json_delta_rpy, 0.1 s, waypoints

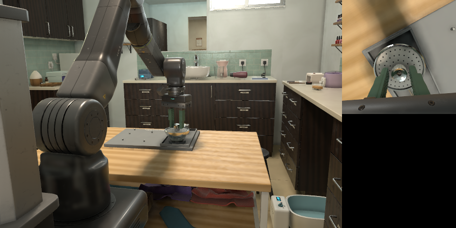R 623 -97 87, 0 0 -100, 35 94 0, 35. Base. Camera -459 -353 360, 95 24 -20, 24 -97 -2

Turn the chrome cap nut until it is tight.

{"arm": {"position": {"x": 0.1, "y": 0.4, "z": -0.7}, "rotation": {"roll": 0.1, "pitch": 0.1, "yaw": 48.7}}, "base": {"forward": -0.3, "left": 0.0, "turn_left": 0.0}}
